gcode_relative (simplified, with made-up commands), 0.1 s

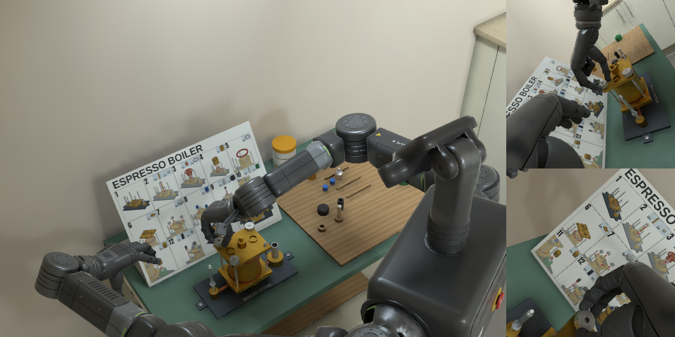R 540 -28 158, 3 1 -100, 100 -3 3, 17, tips 15 31 124, 23 62 125, 7 63 125, -10 42 57, -22 42 51. L 596 194 209, -4 -28 -96, 10 95 -28, 96, tips 15 12 123, 21 -106 124, 4 -106 125, -13 -107 122, -28 -104 102. Base. Camera -147 727 1281, 45 -60 -66, -83 -56 -6

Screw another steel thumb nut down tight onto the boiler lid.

T1 G91 G1 X0.2 Y0.7 Z-0.1 A0.1 B-0.1 C-12.6 S1.5
T2 G91 G1 X-0.1 Y0.3 Z-0.1
